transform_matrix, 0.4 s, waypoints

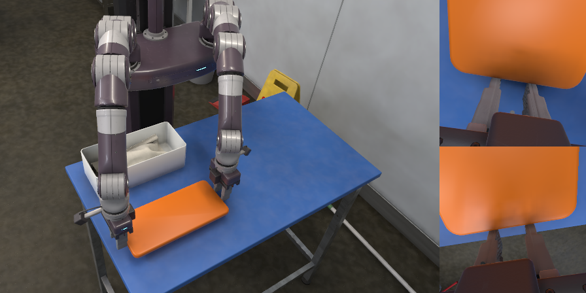R 532 -417 50, 0 -1 -100, 100 1 0, 32. L 530 -71 47, -1 1 -100, -100 -1 1, 31. Base. Camera 1143 -610 1016, -56 46 -69, 55 83 11
right matrix: -0.010 1.000 -0.004 0.532 1.000 0.010 -0.014 -0.417 -0.014 -0.004 -1.000 0.050; gripper: 0.032
left matrix: 0.010 -1.000 -0.007 0.530 -1.000 -0.010 0.015 -0.071 -0.015 0.007 -1.000 0.047; gripper: 0.031
base: 0.000 0.000 0.000

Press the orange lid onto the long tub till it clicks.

right matrix: -0.008 1.000 -0.010 0.438 1.000 0.008 0.005 -0.411 0.006 -0.010 -1.000 0.144
left matrix: 0.008 -1.000 -0.007 0.439 -1.000 -0.008 -0.001 -0.078 0.001 0.007 -1.000 0.145
